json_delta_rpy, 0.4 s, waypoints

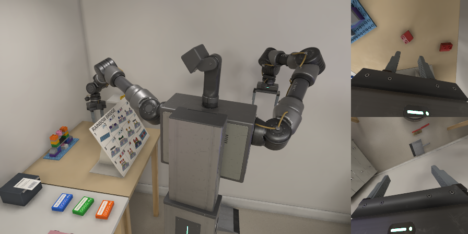R 563 -205 277, 0 0 -100, 0 100 0, 110. L 301 772 102, -16 -12 -98, 89 -45 -9, 48. Base. Camera -829 -187 833, 84 32 -45, 36 -93 1

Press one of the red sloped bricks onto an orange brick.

{"right": {"position": {"x": 0.1, "y": -0.2, "z": -0.2}}, "left": {"position": {"x": 112.5, "y": -34.3, "z": -48.3}, "rotation": {"roll": 7.0, "pitch": -9.4, "yaw": 19.9}}}
